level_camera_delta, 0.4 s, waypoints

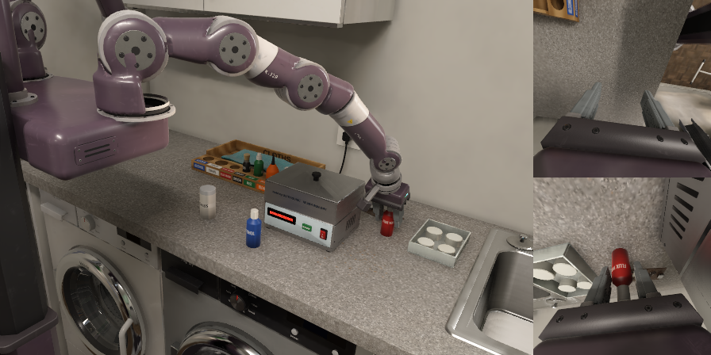R 340 531 999, 27 90 34, -79 0 62, 41. L -412 324 1300, 0 100 0, -58 0 -81, 70. Base. Camera 579, 2 40 92, 100 -5 0

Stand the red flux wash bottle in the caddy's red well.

R500500500500500500494 L500500500 B500500500
